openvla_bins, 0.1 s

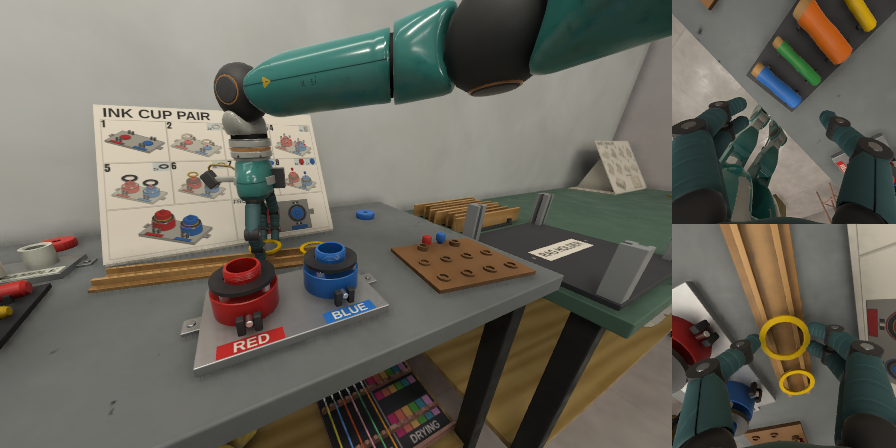R -127 35 401, 1 93 38, -7 -38 92, 50, tips 0 -34 145, 12 33 147, -12 33 147. L -337 62 103, -1 95 32, 30 -30 90, 81, tips 0 49 146, 12 -49 147, -12 -48 147. Base. Head -23 20. Camera 208, 0 -94 -34

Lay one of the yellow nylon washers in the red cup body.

128 116 121 128 128 128 70 128 128 128 128 128 128 128 128 128 128 128 128 128 128 128 165 128 128 128 128 128 128 128 128 128 128 128 128 128 128
